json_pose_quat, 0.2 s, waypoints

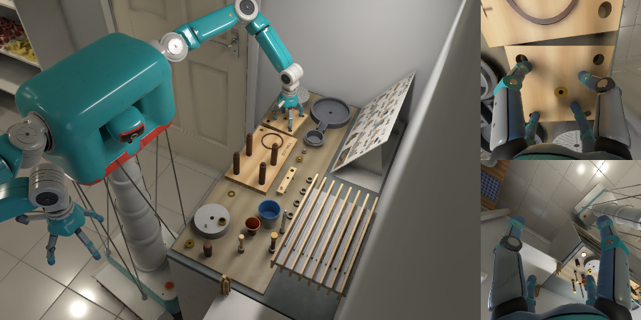R 328 -360 372, 0 0 -100, 0 100 0, 126, tips 0 -73 123, 72 0 123, 0 72 123, -72 0 123. L 324 603 57, 0 0 -100, -67 -75 0, 92, tips 0 43 126, 62 0 125, 0 -62 125, -32 0 126. Base. Camera 952 -543 1279, -39 52 -76, 79 61 1
{"right": {"position": [0.328, -0.360, 0.372], "rotation": [0.002, 0.000, -1.000, -0.001], "gripper": 0.126, "thumb": [0.000, -0.073, 0.123], "index": [0.072, 0.000, 0.123], "middle": [0.000, 0.072, 0.123], "ring": [-0.072, 0.000, 0.123]}, "left": {"position": [0.324, 0.603, 0.057], "rotation": [0.002, 0.934, -0.357, -0.001], "gripper": 0.092, "thumb": [0.000, 0.043, 0.126], "index": [0.062, 0.000, 0.125], "middle": [0.000, -0.062, 0.125], "ring": [-0.032, 0.000, 0.126]}, "base": [0.000, 0.000, 0.000]}

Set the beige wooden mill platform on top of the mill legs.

{"right": {"position": [0.327, -0.360, 0.372]}, "left": {"position": [0.324, 0.603, 0.055], "rotation": [0.002, 0.934, -0.357, 0.000], "gripper": 0.075, "thumb": [0.000, 0.053, 0.127], "index": [0.044, 0.000, 0.128], "middle": [0.000, -0.044, 0.128], "ring": [-0.045, 0.000, 0.128]}}
